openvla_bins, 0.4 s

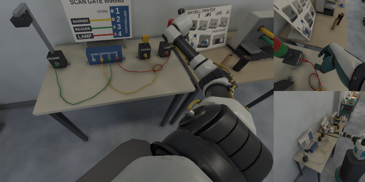R 253 -280 772, -29 18 94, 96 9 28, 15, tips 15 26 124, 15 68 125, 7 43 74, -10 40 66, -21 39 59. Base. Head -40 52. Camera 612, 3 -58 -81

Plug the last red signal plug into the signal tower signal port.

done
